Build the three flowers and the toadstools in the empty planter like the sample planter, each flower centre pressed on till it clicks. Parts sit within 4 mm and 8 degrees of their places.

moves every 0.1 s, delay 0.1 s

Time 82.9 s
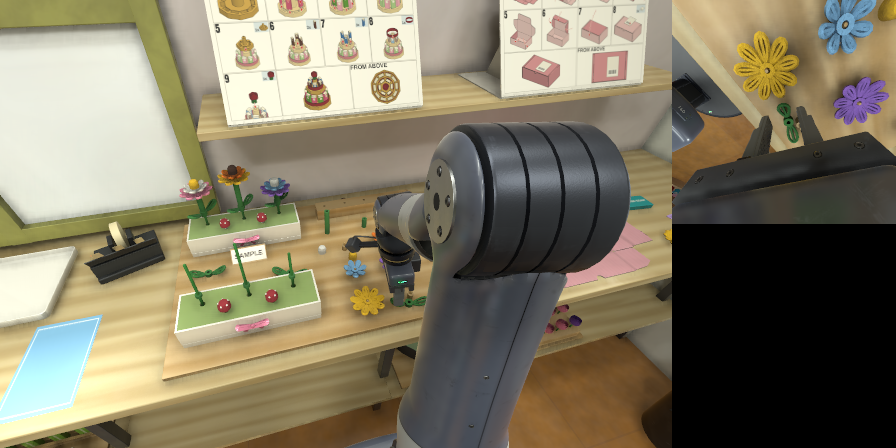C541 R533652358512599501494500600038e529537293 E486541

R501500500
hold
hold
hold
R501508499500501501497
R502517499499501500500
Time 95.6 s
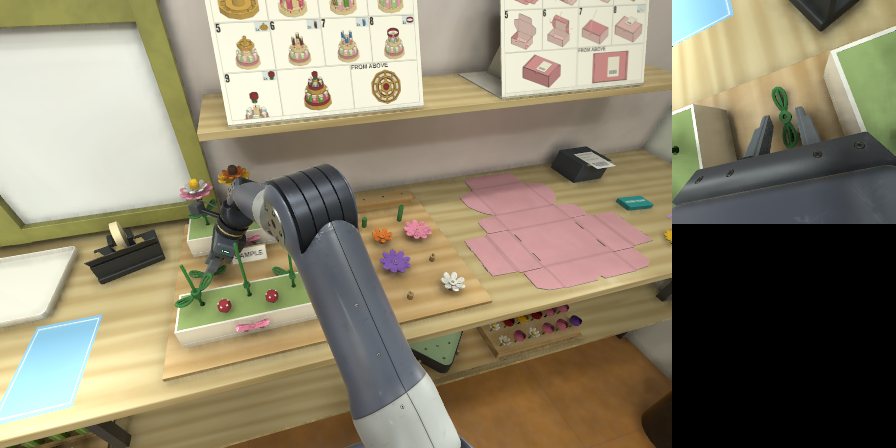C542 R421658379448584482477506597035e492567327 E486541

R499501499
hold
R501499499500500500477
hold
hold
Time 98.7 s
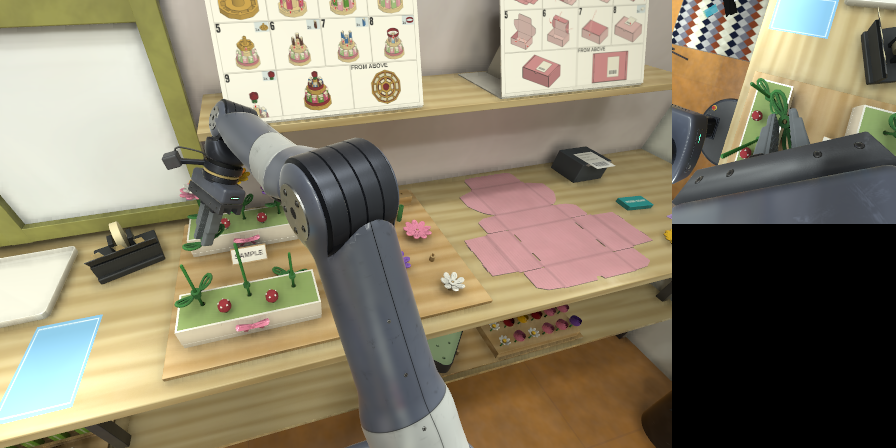C542 R435614362466586461426501567017e501552314 E486541

R515473497501487499500
R511482497501491500500
R508487498501494500500
R505491499500496500500
R503494499
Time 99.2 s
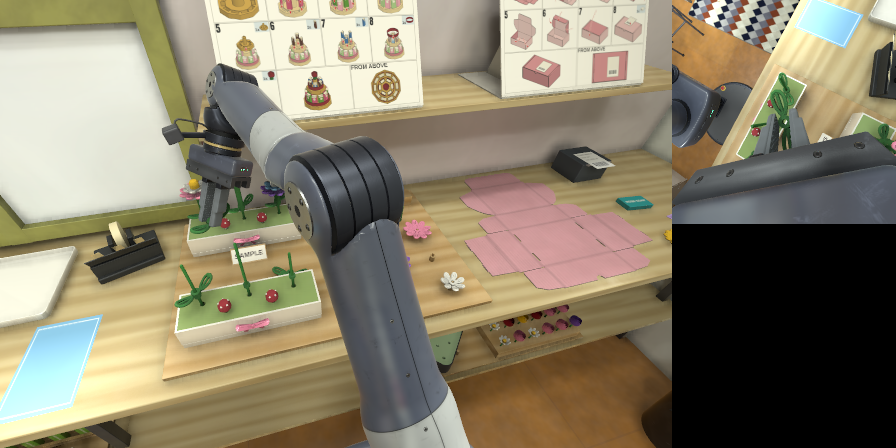C542 R441603361474587458415500552017e502551314 E486541

R502497499500499500500
R502498499
hold
hold
R501499500
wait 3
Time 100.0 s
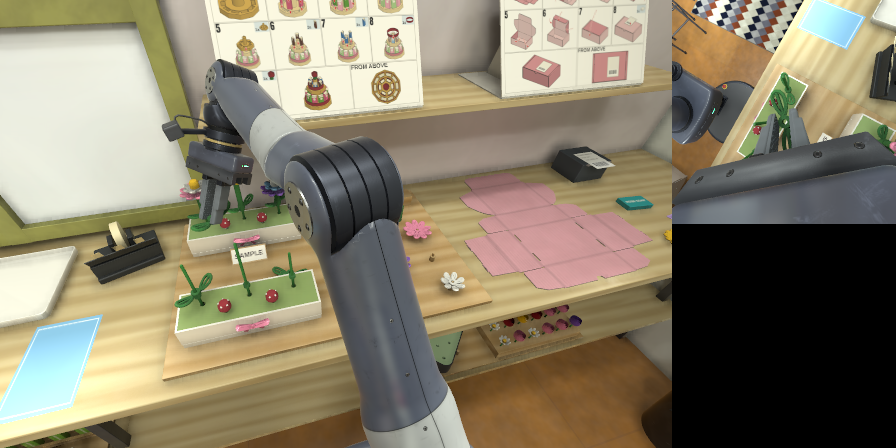C542 R442602361475587457414500551017e502552314 E486541

R507500494499500501500
R515500487
R522500482498500501500
R525502480497499501500
R519506485
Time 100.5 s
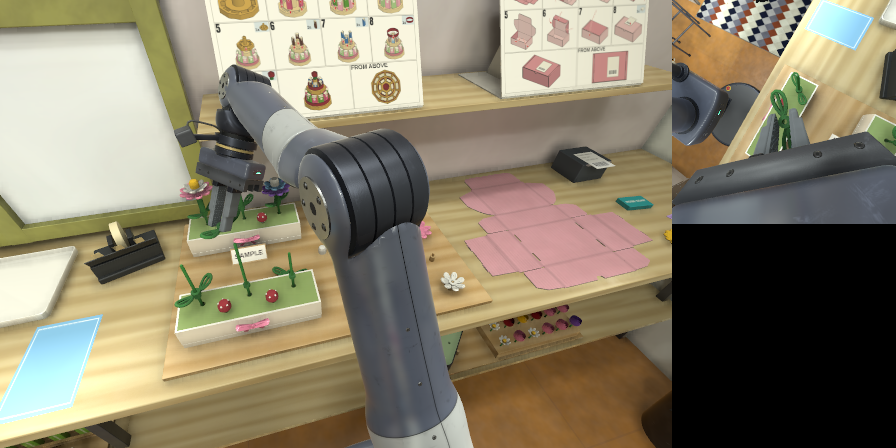C542 R449602356474585455414500551017e506547310 E486541

R512508491499500500500
R505509496
R502509498
R501509499
R501509500
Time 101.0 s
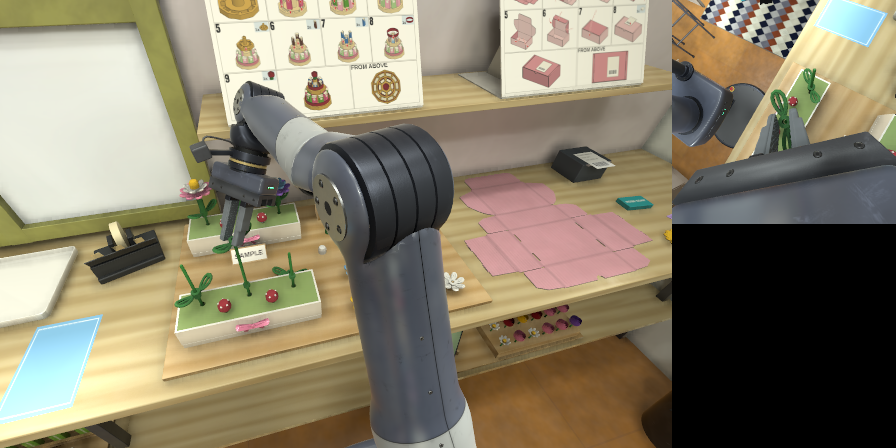C542 R453607352474585454414501550017e510545306 E486541

R500513500
R500519499
R500525499
R501527499
R501529499
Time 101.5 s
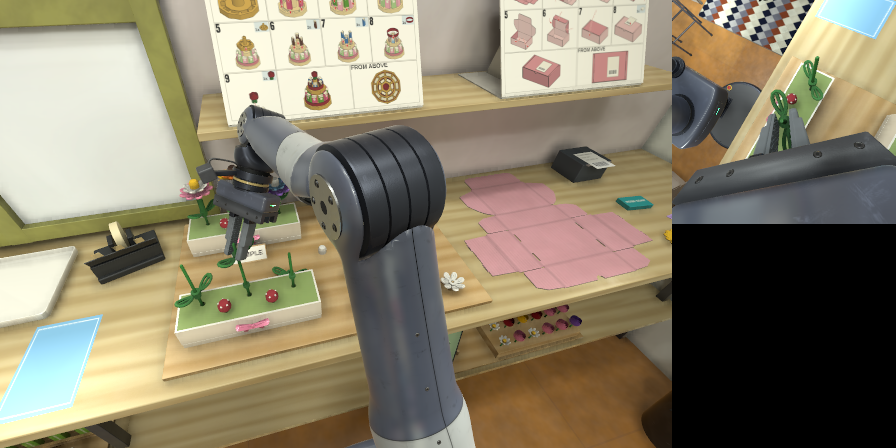C542 R453617352474585453413501550017e509546307 E486541

R501530499
R501529499
R500527499
R500521499
R501515499
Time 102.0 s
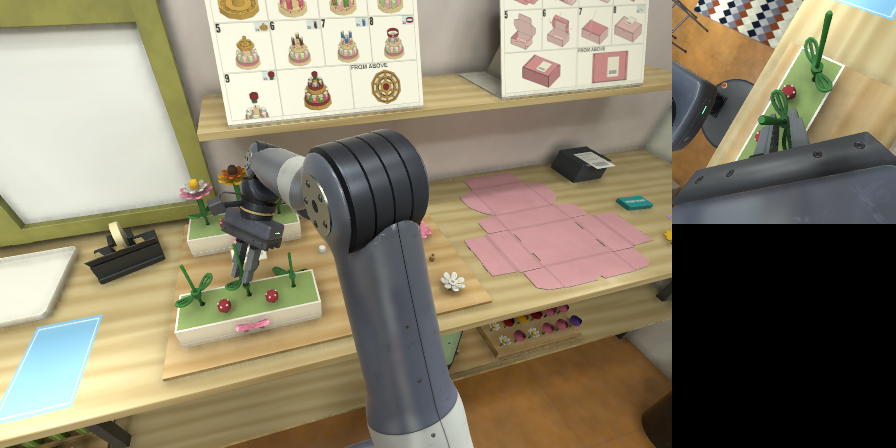C542 R453633352474585453413501550017e507548311 E486541

R501506499
hold
hold
R501499500500500500513
hold
hold
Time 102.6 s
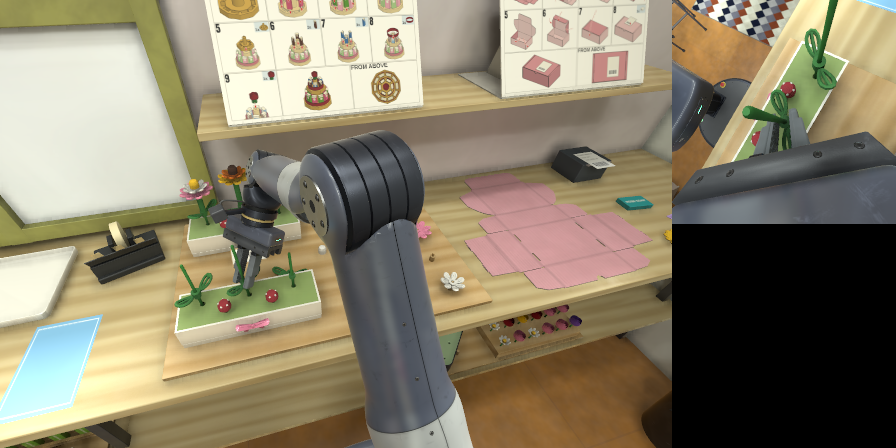C542 R453636352474585454413501550021e506549312 E486541

hold
hold
hold
R504492504
R508485510
R510485513500502500500
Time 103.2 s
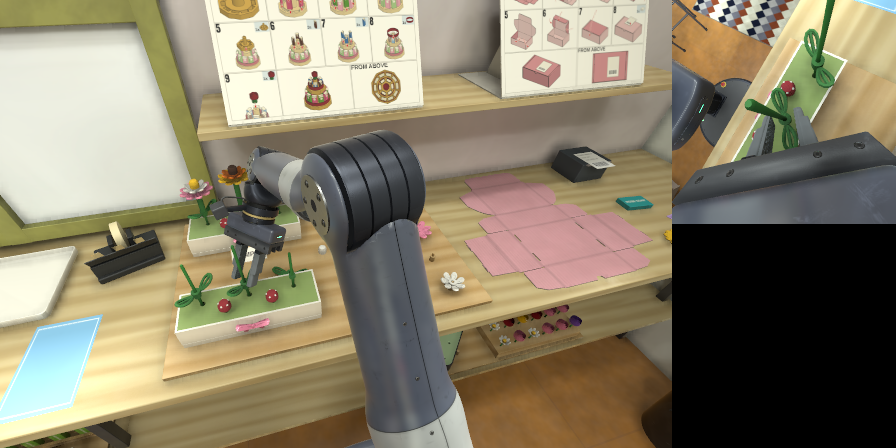C542 R453635352474585454413501550030e507549312 E486541

R511489513501504499500
R510492513502509498500
R510495512502513498500
R512498515503516497500
R514500517504518497500
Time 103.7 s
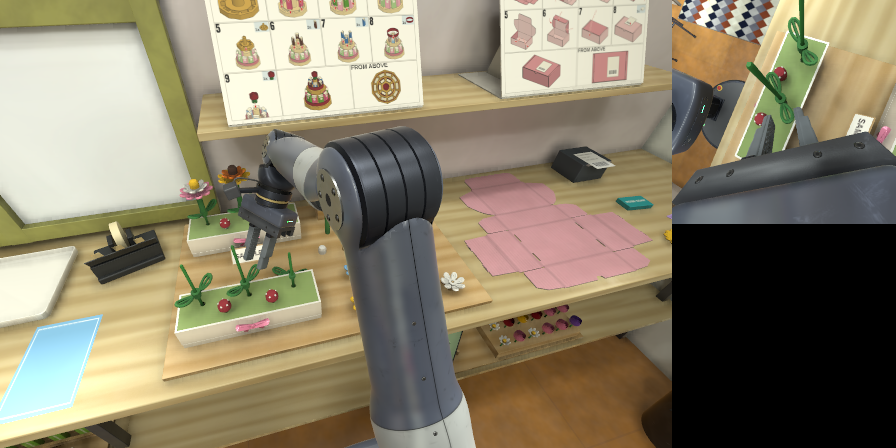C542 R459629361469586460422501563030e510548312 E486541

R514502518504518497500
R514504518504518496500
R513507517503518496500
R512509515503518496507
R511512513503518496500
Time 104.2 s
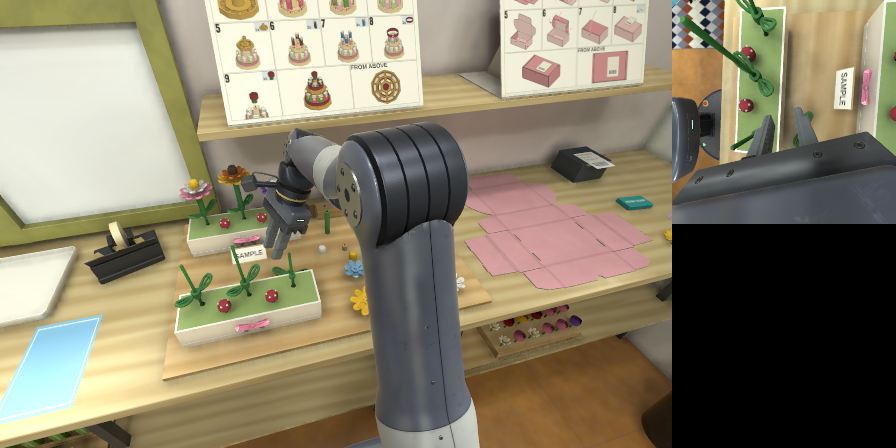C542 R466632370465591477448501585030e514546310 E486541

R510515511502518495500
R509518509501518495500
R507520508501518495500
R507521508502518495500
R506521508502517495500
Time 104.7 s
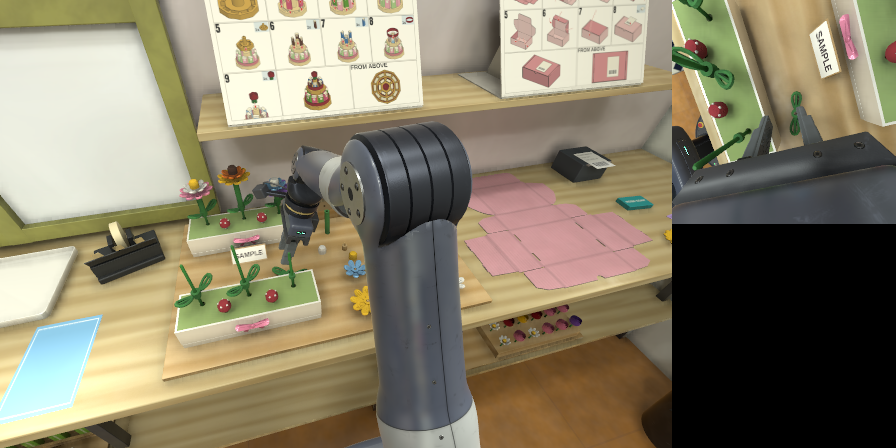C542 R470642376468594492480502598037e515546311 E486541

R506519507502516496500
R506516505501513497500
R505511503501509498500
R503507502501507498500
R502504501
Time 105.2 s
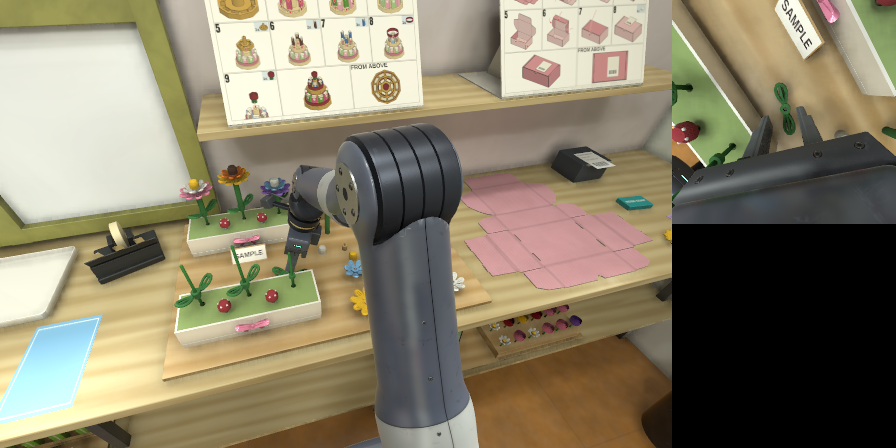C542 R473651379473596501504500600037e514547312 E486541

R501502501500502499500
R501501501
R501500500500501500500
hold
hold
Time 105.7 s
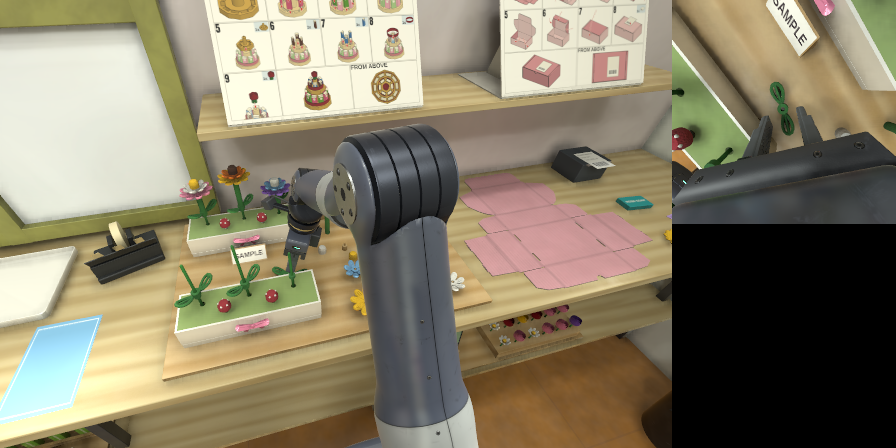C542 R473652380475597502508500600037e514547313 E486541

hold
R499508499500500500497
R497517498499500500500
R495522498
R495519499
R497511499
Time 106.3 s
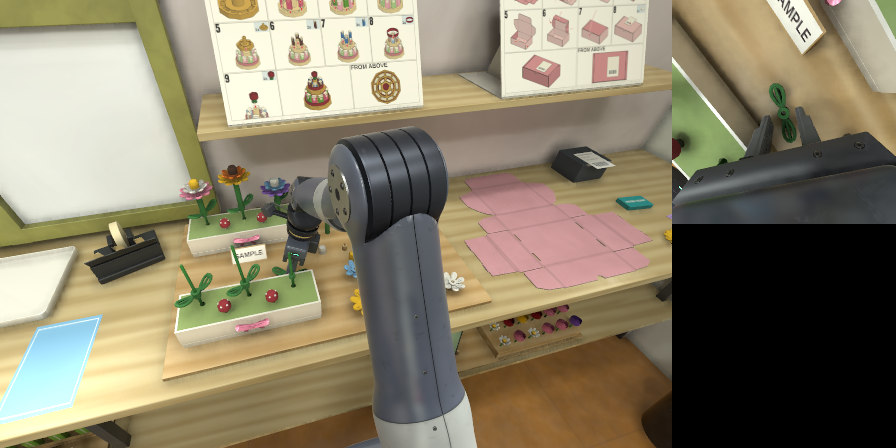C542 R472658379475597501508501600034e512550316 E486541

hold
hold
R501499499500500500477
hold
hold
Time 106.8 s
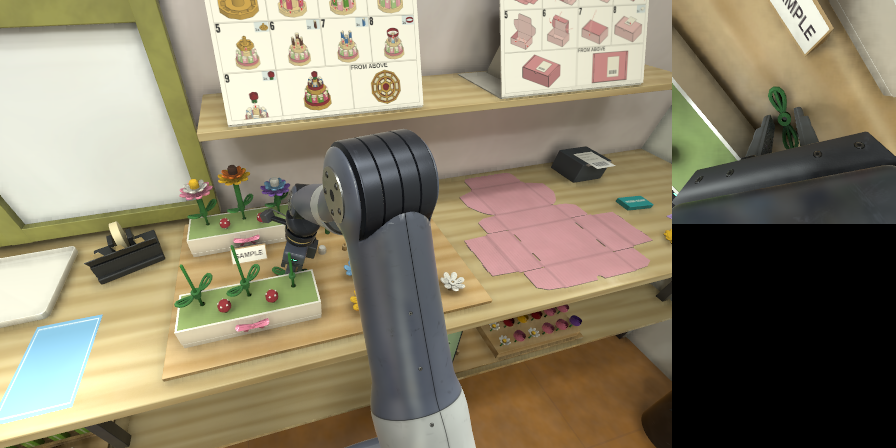C542 R471661379475597501508501600027e511551317 E486541

R501500500
hold
hold
R501500500500500500494
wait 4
R501491499
R501482499
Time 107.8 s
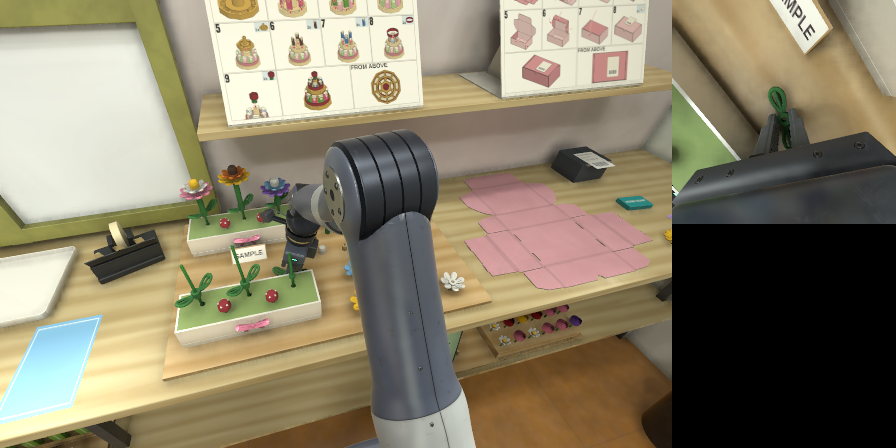C542 R471661379475597501508501600017e511551317 E486541

R500479499500498501500
R500482498500495501500
R500482497500490500500
R501480496500486500500
R501479496500483500500
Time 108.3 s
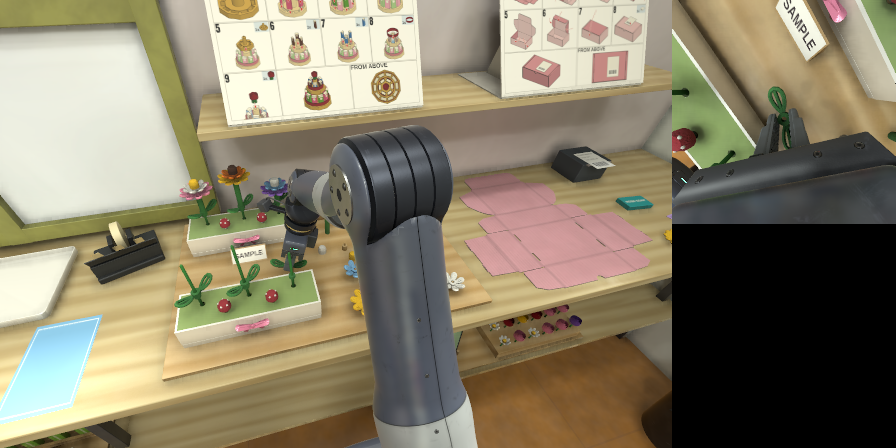C542 R471651379474597499500501600017e513548313 E486541

R500478496501483500500
R500477495501482500500
R501478495500482500500
R501478495500482500500
R501478495500482500500
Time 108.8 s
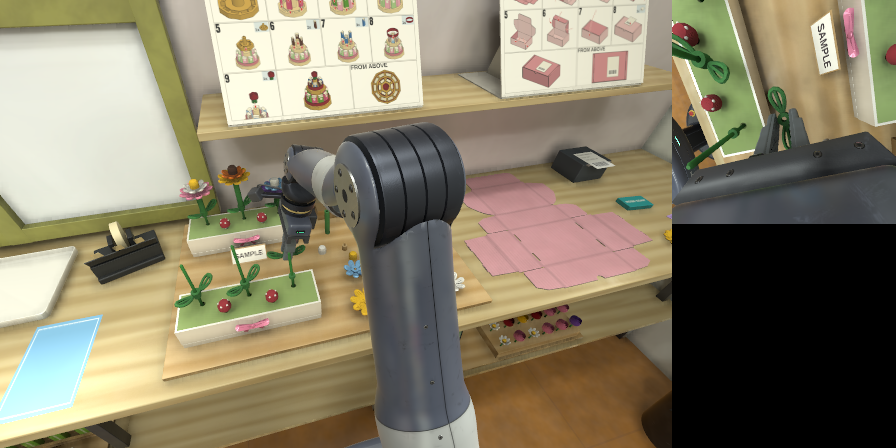C542 R471641377476597493471500596017e514546311 E486541

R501478495500482500500
R501477496500482500500
R501477496500482500500
R501477495500482500500
R501478495500483500500
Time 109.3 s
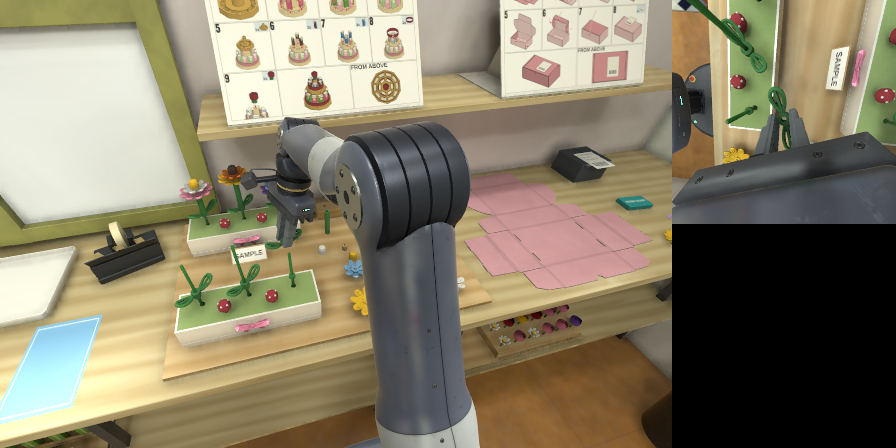C542 R471628375480597484438500578017e514545309 E486541

R502478496500483500500
R502481497500485500500
R501485497500488500500
R501489497500491500500
R501492498500494500500
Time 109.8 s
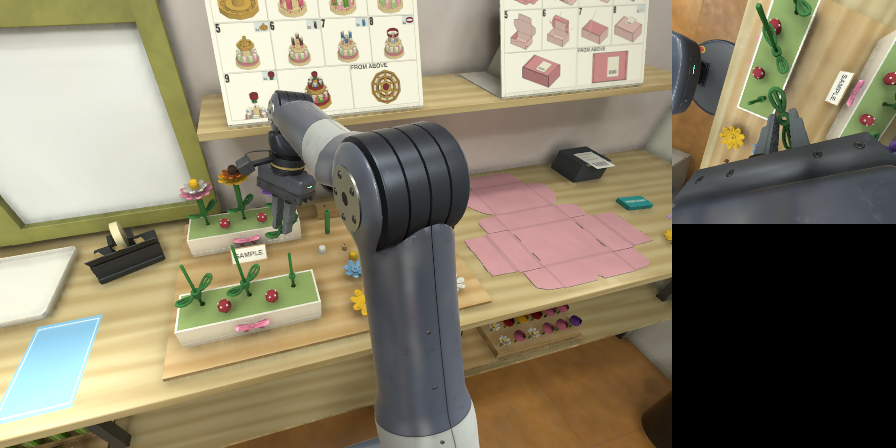C542 R472617373485597479418500557017e514545308 E486541

R501495499500496500500
R500497499500497500500
R500498499
hold
hold
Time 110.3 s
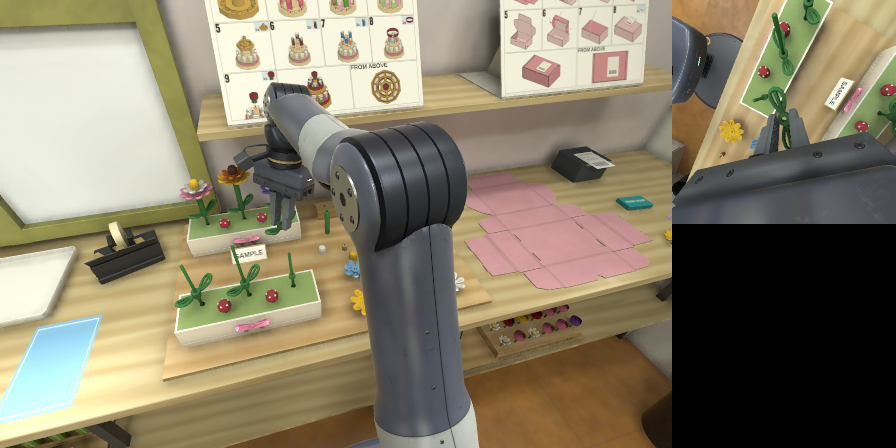C542 R471615372487597478414500551017e513545308 E486541

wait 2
R504500491501500500500
R507501482
R510501475
R512503472
R509505477501500500500
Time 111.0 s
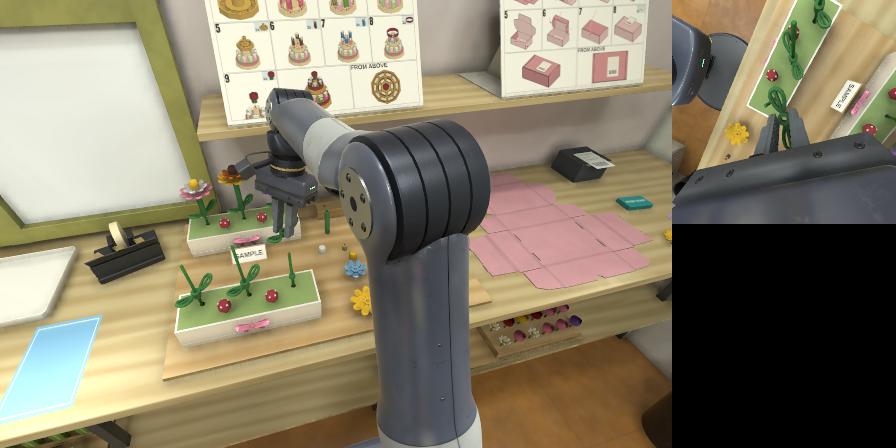C542 R474615366487597479414499551017e516542302 E486541

R505508486
R502510495
R501510499
R501509500
R501510500
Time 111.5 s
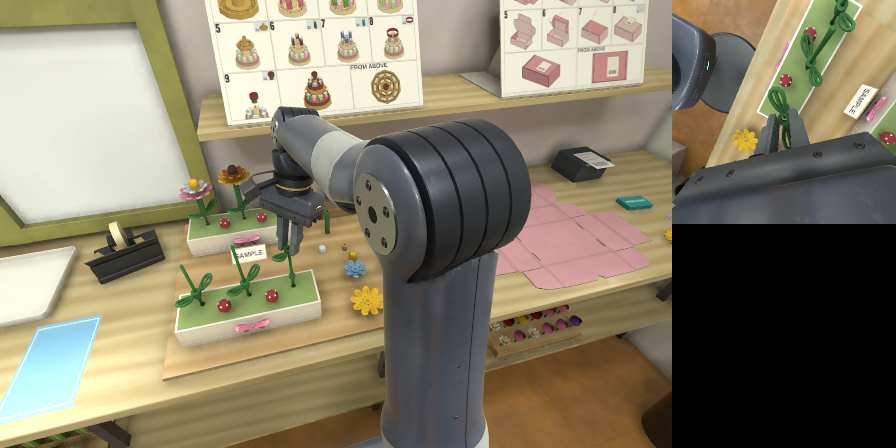C541 R476619359487597480414499551017e518539297 E486541

R501515499
R501521499
R501526499
R500527499
R500522499
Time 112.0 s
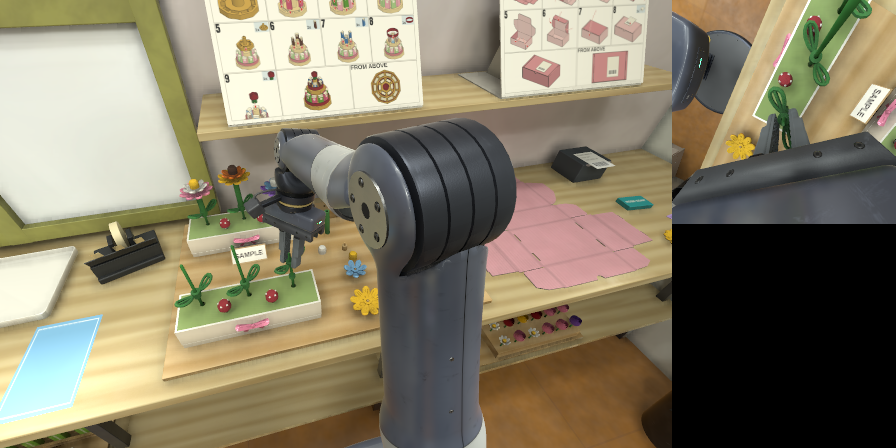C541 R477630359487597480414499551017e517540299 E486541

R501514499
R501507499
hold
hold
R501500500500500500513
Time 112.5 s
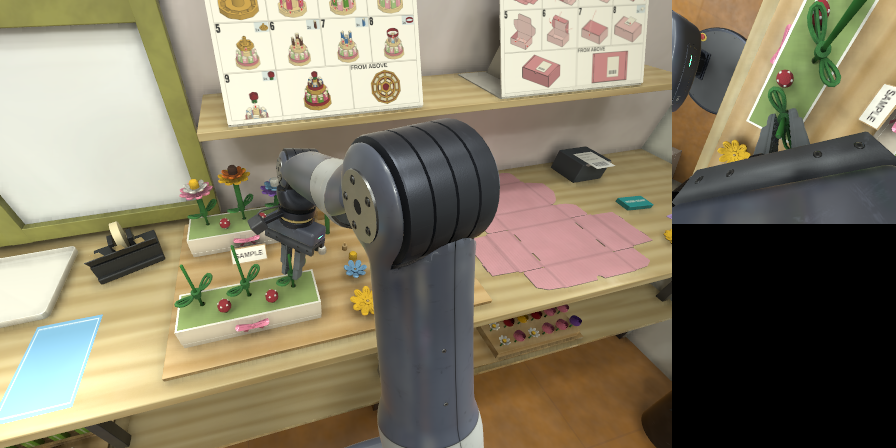C541 R476637359487597480414499551017e516541301 E486541

hold
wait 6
R500499500
hold
R500500500
hold
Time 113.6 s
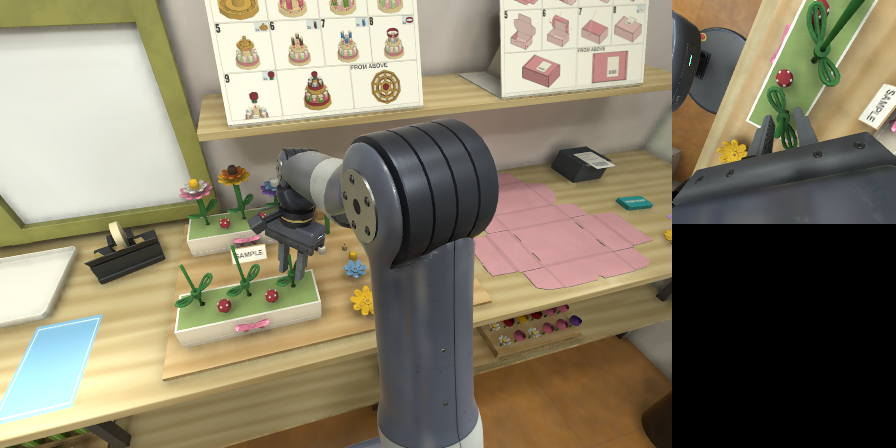C542 R476637359487597480414499551030e516541302 E486541

hold
R506495507
R511490516
R516489524
R519490528
R519495526503497498500
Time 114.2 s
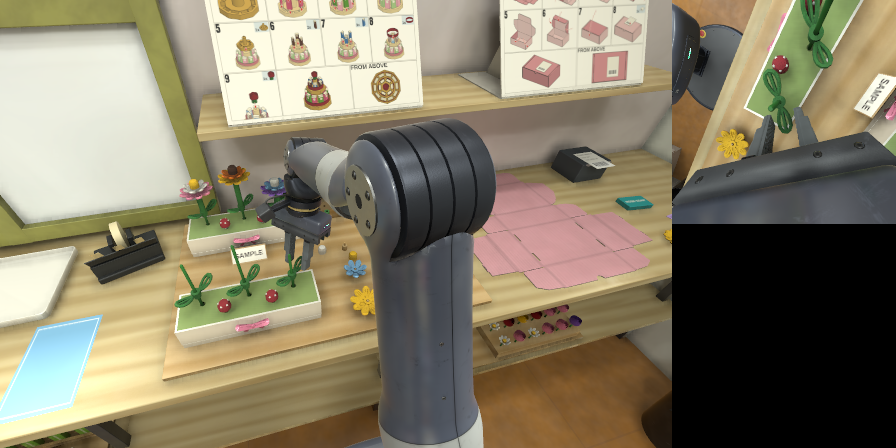C541 R480634366487597480414499551030e517543305 E486541

R518501524507494497500
R522508528511491495500
R528512537513489494500
R531514541514488494500
R532515542514488494500
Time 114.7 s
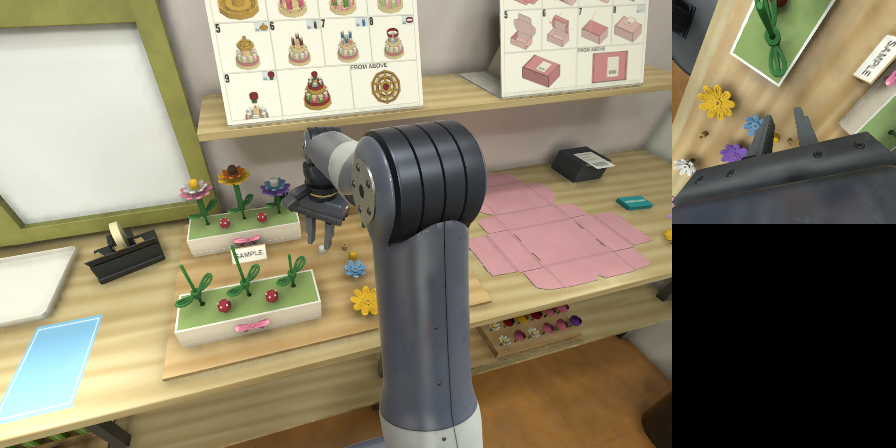C541 R492636382495600492408499539030e518545311 E486541

R531514542515488495500
R531514543515488496500
R531514543515488497500
R529513541515489497500
R527512538514489497500
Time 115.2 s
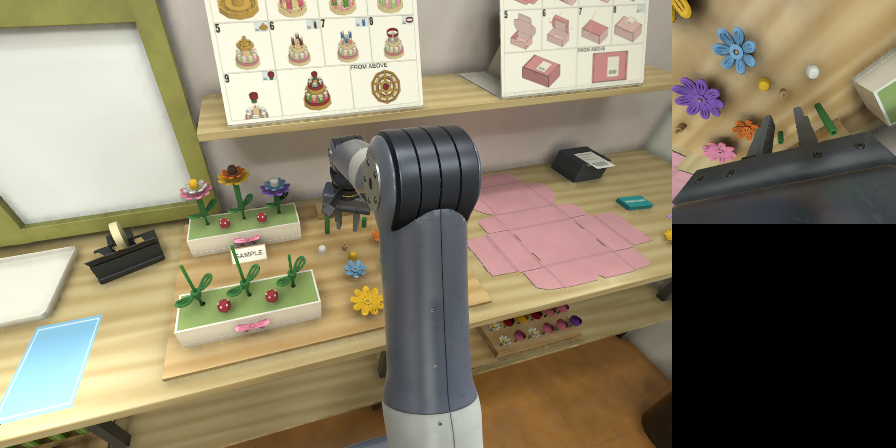C542 R507643403502599516402499519030e522550319 E486541

R523510532513491498500
R517507524510494499500
R511505516506495499500
R507503509504497500500
R505501506503498500500
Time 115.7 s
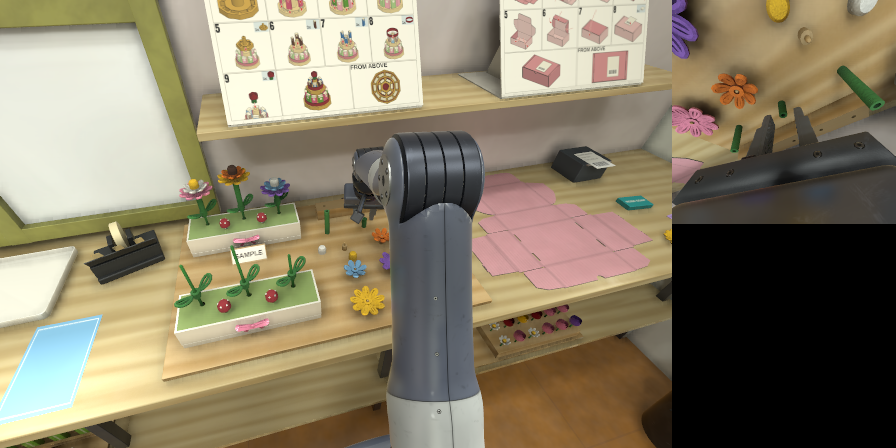C542 R518649420501593536400500503030e526554325 E486541

hold
hold
hold
R501499500
hold
hold
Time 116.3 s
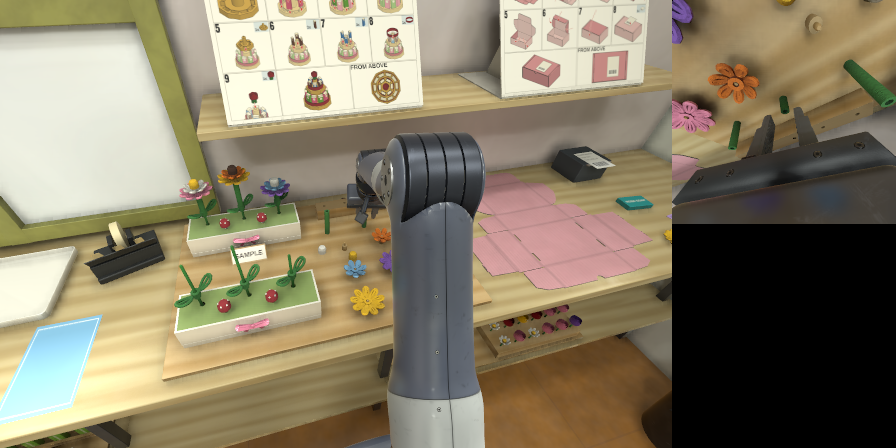C542 R520650423500592539400500500030e526554325 E486541

hold
R499509502500500500497
R499519505
R499522507
R500519507
R500511504
